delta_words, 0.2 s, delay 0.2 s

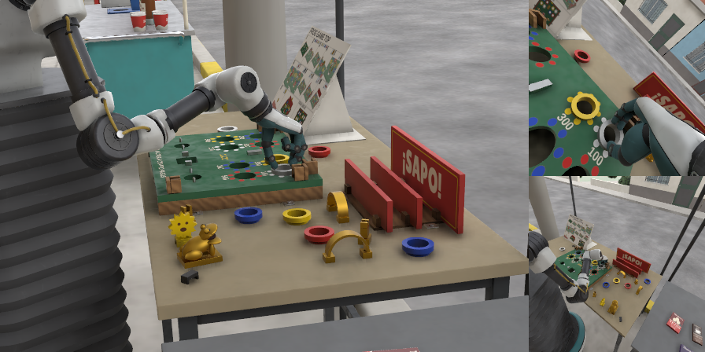R 21 530 1706, 1 100 1, 90 -1 44, 29, tips 13 25 123, 23 71 125, 6 66 124, -10 40 62, -21 39 56. Base. Camera 600, -1 31 95, 100 4 0

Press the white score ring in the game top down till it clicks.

R right 1 up 17 near 2 tipleft 1 open 31t501482501i500515500m500521502r500500501l500500503 B500500500
